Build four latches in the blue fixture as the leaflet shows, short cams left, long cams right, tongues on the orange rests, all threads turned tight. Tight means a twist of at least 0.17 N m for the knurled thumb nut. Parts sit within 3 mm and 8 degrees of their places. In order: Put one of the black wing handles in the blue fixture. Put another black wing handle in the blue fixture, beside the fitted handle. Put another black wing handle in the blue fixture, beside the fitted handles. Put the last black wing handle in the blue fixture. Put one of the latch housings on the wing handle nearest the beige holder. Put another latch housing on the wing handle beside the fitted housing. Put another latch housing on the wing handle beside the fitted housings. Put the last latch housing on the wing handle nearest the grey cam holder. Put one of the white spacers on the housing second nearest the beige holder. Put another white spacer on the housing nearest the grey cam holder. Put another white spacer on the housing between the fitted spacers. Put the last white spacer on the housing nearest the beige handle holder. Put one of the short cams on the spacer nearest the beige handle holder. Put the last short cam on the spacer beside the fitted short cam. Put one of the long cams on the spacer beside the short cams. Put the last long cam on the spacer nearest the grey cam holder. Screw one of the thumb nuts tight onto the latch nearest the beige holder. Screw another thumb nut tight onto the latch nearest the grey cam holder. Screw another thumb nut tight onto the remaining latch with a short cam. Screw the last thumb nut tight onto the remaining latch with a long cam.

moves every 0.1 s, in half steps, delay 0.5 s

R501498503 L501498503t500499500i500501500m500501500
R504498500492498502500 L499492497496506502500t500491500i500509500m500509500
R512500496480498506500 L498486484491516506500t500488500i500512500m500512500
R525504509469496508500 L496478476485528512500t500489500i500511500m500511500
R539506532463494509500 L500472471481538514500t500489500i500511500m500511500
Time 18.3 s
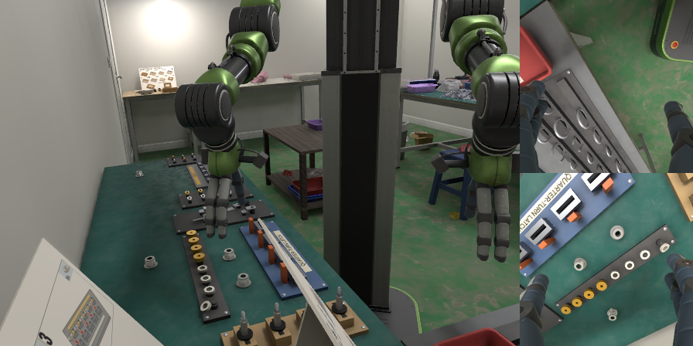C518 R481577426500600500473500404126t500425646i512574647m488574647e499491488 L587577396500600500527500596126t500575645i512426647m488426647e605491457

R547506556460492510500 L500470471479544515500t500489500i500511500m500511500
R551502583463492509500 L502464475477552514500t500489500i500511500m500511500
R552498605467494507500 L506460483478560512500t500489500i500511500m500511500
R549494620472494506500 L513456494477566509500t500489500i500511500m500511500
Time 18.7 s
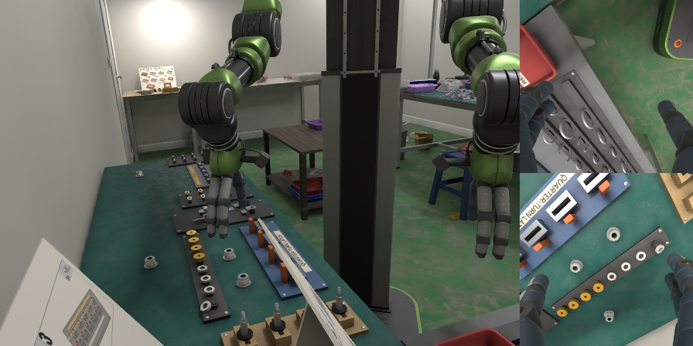C518 R482578425498600494474494404126t500425646i512574647m488574647e500494491 L587576394498600497532503595112t500565646i512436647m488436647e605491458

R548490626478494505500 L519454507478570505500t500489500i500511500m500511500
R545484626483494504500 L529454526481572500500t500489500i500511500m500511500
R541480629489496502500 L538452541484572495500t500489500i500512500m500512500
R539476628492496502500 L548452559489572488500t500488500i500512500m500512500
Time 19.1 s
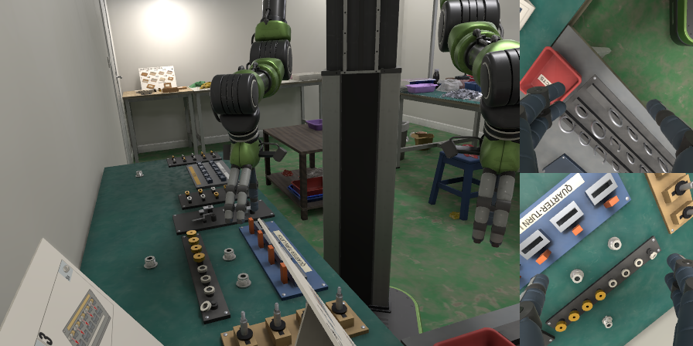C518 R490578434493596472479471407126t500425646i512574647m488574647e508510514 L587571388487598487555518581087t500553646i512449647m488449647e607496463

R535472627493496500500 L556452572492572483500t500488500i500512500m500512500
R534468624493496500500 L564454586497568479500t500487500i500513500m500513500
R531462625 L568456594501562477500t500487500i500513500m500513500
R530458624496498502500 L571460600505556474500t500494498i500505499m500505499
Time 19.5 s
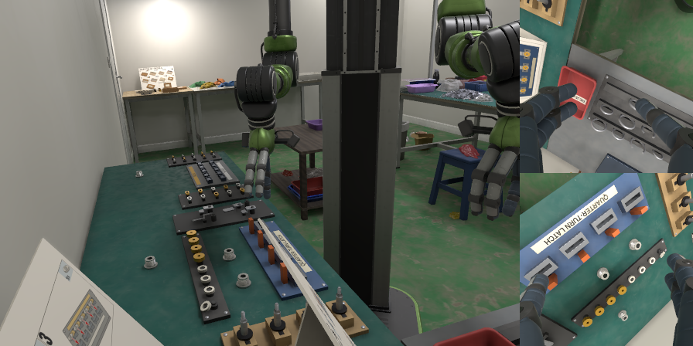C518 R498576457492591459483458411126t500425646i512574647m488574647e517518549 L591562391477596483585528545058t500538646i512463647m488463647e611505476

R528452623497498501500 L570464602507550474500t500497500i500502500m500502500
R526448619497496501500 L567468600509542475500t500494498i500505498m500505498
R525444616 L561472594510536478500t500484494i500513496m500513496
R522442607 L548478576509526482500t500499500i500501500m500501500
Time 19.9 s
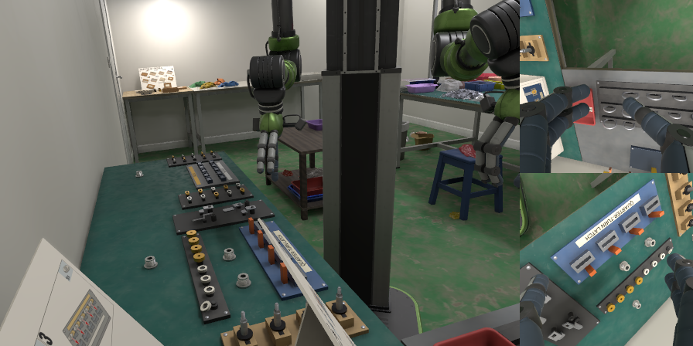C518 R504571478492589455485455412126t500425646i512574647m488574647e521515573 L601554404482598488598519507028t500523646i512478647m488478647e615513491

R520444598500498500500 L535484556509518487500t500493497i500506498m500506498
R514452578 L522492533505510492500t500507503i500496502m500496502
R511462557500498500500 L509496515
R506476535 Lt500506503
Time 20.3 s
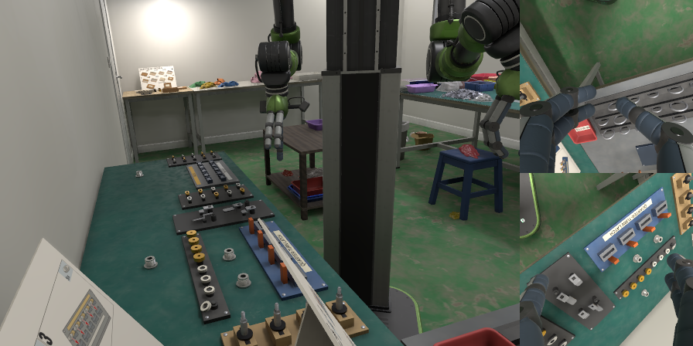C518 R508563496493588454486453413126t500425646i512574647m488574647e523509590 L611549419492600495598507483018t500517645i512482646m488482646e619516503

hold
L500500500
hold
hold
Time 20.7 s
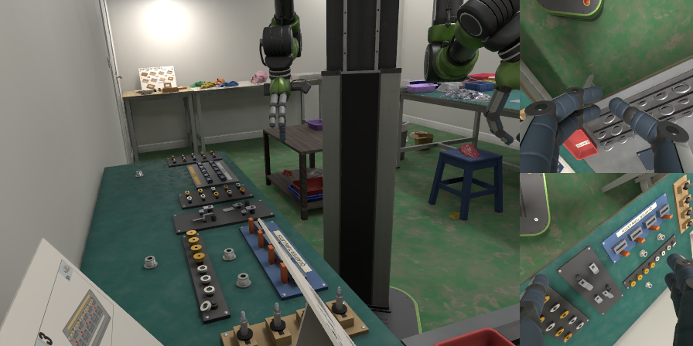C518 R511554512493588453487453413126t500425646i512574647m488574647e525499607 L617547428500600499596500473010t500513643i512486645m488486645e621517512

B500500499
B500501493
B500502483
B500502472
B501503463
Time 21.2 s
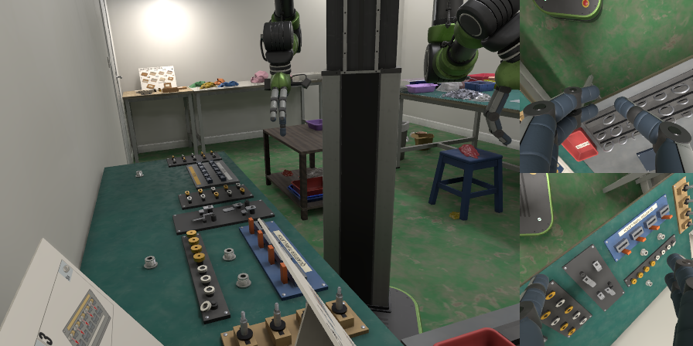C518 R512552515493588453488453413126t500425646i512574647m488574647e525496611 L618547428500600500596500472017t500518646i512484646m488484646e621517513

B501504454
B501505445
B501505437
B501506431
